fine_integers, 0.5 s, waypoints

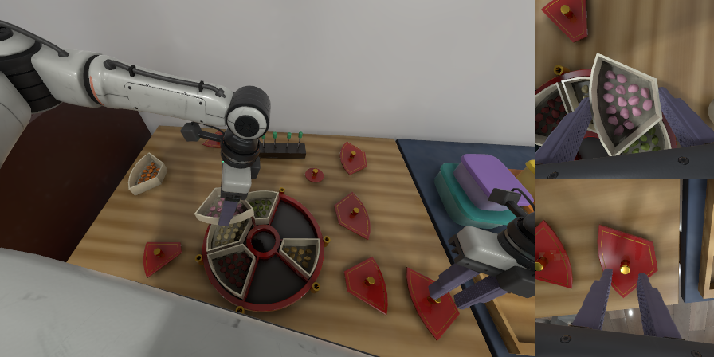R 297 -306 826, -19 2 -98, -14 -99 0, 34. L 372 185 854, -9 28 -96, 94 34 1, 88. Base. Head 14 52. Camera 143 19 1279, 60 15 -78, 25 -97 0
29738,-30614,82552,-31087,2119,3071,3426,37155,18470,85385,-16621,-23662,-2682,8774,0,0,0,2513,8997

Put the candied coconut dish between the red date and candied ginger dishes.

29722,-30611,82571,-31079,2118,3063,3426,26018,4184,85144,-14611,-24785,-2197,7659,-4,-2,-1,2515,8997
